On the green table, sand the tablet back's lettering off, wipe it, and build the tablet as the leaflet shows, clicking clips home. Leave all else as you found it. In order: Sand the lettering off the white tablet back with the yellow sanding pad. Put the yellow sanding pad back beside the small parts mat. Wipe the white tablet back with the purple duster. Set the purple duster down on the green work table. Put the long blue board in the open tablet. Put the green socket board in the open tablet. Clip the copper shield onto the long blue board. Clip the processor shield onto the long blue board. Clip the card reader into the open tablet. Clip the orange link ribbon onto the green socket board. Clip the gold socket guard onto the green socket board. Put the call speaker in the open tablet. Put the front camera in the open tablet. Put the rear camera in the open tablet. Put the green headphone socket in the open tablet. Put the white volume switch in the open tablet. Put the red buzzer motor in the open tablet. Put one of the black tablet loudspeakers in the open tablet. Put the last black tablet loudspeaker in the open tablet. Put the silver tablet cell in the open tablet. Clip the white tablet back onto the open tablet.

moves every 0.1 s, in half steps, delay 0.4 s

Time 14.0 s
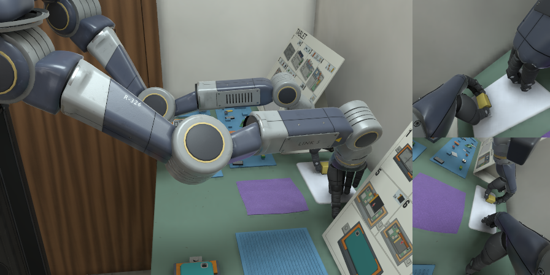C526 R570637442498599487524514596096t515488623i521606624m502608625r487607622l472604602e498578393 L575638482502600500400502491028t515473624i523430625m505431625r490458556l478458551e471595479

Rm500501501 L496510517e499500498
Rm500500501 L501510457
Rm500500501 L497510487
Rm500500501 L492510543
L496510514
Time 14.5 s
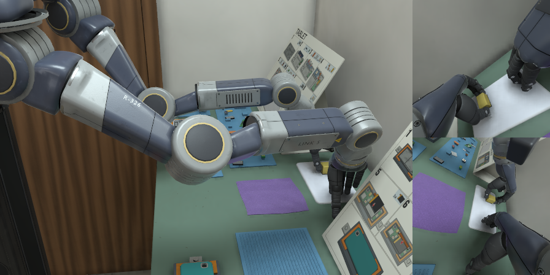C526 R570637442498599487525513596096t515488623i521606624m503609625r487607622l472604602e498578393 L575638483502600500400502491027t515473624i523430625m506431625r490458556l478458551e471595479

Rm500498501 L502510459
L498510488
Rm500499501 L492510543
L496510514
Rm500497502 L501510460t502464485i498521493r500499500
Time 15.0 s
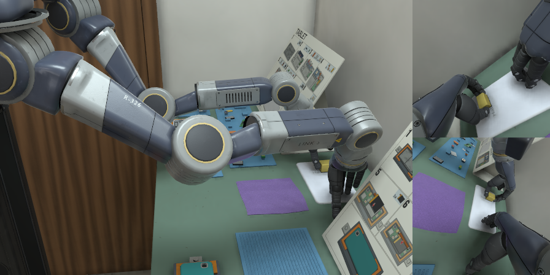C526 R570637442498599487525514596096t515488623i521606624m503609625r487607622l472604602e498578393 L575638483502600500400502490027t515473624i523431625m505430625r490458556l478458551e471595479

L497510487
L493510542
L496510514
Rm500497502 L500510459e503490482
Rm501496502 L497510487
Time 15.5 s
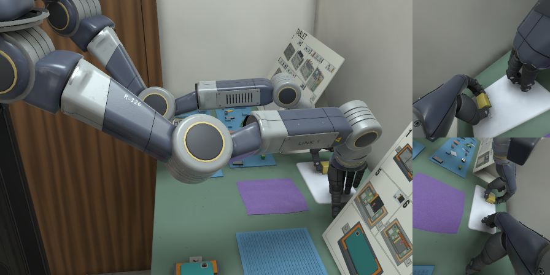C526 R570637442498599486525514596096t515488623i521606624m503607625r487607622l472604602e498578393 L576638480502600500400502490027t514473624i523431625m505430625r490458556l478458551e471595478

L493510542t507464485
L496510514
L501510460
L497510487
L491510546
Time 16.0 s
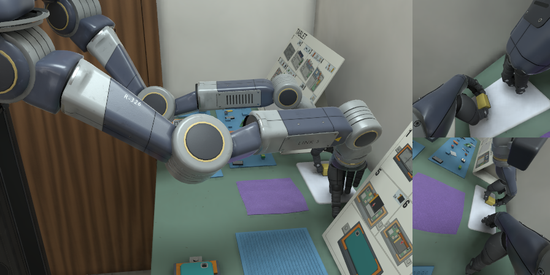C526 R570637442498599487525514596096t515488623i521606624m504607625r487607622l472604602e498578393 L576638480502600500400502491027t513473624i523431625m506430625r490457556l478458551e471594478

L492510535
Rm500495502 L498510491
L498510476
hold
hold
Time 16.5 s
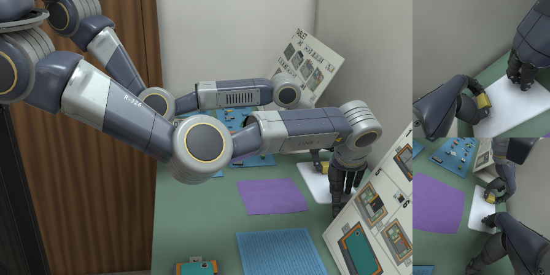C526 R570637442498599487525513596096t515488623i521606624m504608625r487607622l472604602e498578393 L575638483502600500400502491028t515473624i523431625m506431625r490457556l478458551e471595479

hold
L504512476
Rm501496501 L506512466
L502512512t507463484
L493514555
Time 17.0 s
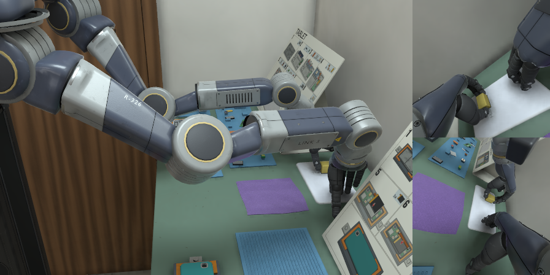C526 R570637442498599487525514596096t515488623i521606624m504607625r487607622l472604602e498578393 L575638482502600500400502490027t514473624i523431625m505431625r490457556l478458551e471595479

L496514517e500500500
L500512459
Rm501494502 L497512487
L492512543
Rm501495503 L494514515
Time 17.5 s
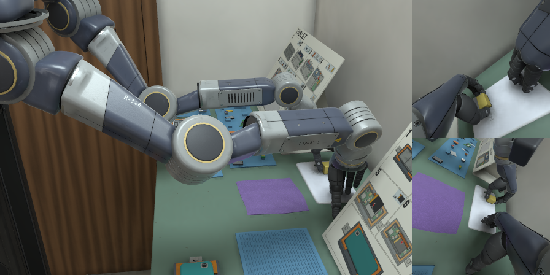C526 R570637442498599487525513596096t515488623i521606624m504608624r487607622l472604602e498578393 L576638483502600500400502491027t517474624i523431625m506431625r490457556l478458551e472595480

Rm501494503 L500514459t501463484m500517493
Rm501494503 L496512485
L492512540
L496514514
L500514459
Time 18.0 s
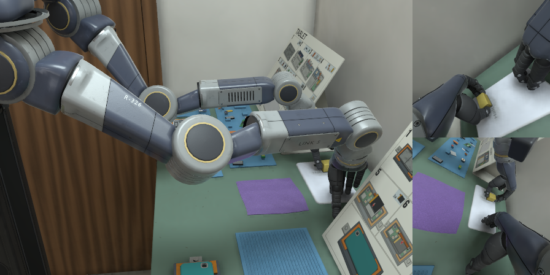C526 R570637442498599486525514596096t515488623i521606624m504607625r487607622l472604602e498578393 L577638484502600500400502490027t517473624i523431625m505431624r490457556l478458551e472594479

Rm501494501 L495512488
L490512542500502503500
L495512512
L500512459
L497512487e498498491
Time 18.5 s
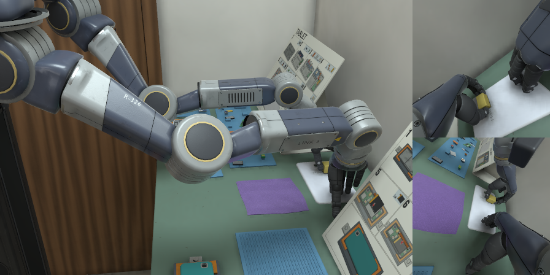C526 R570637443498599486525514596096t515488623i521606624m504606626r487607622l472604602e498578393 L577638480502600500400502490027t513473624i523431625m506430625r490457556l478458551e472594478

Rm501494502 L492512540e496508508
L495512512501500502500e500502503
L500512459
L495512488
L492512543
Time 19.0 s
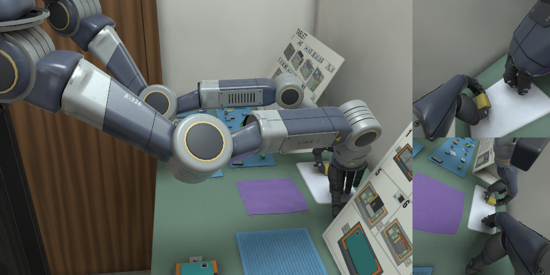C526 R570637443498599486525514596096t515488623i521606624m504606625r487607622l472604602e498578393 L577638481502600500400502491027t514473624i523431625m506430625r490457556l478458551e472594478

L496512514
L500512459
L497512487t506464485m499519493
L490512542
L493512514
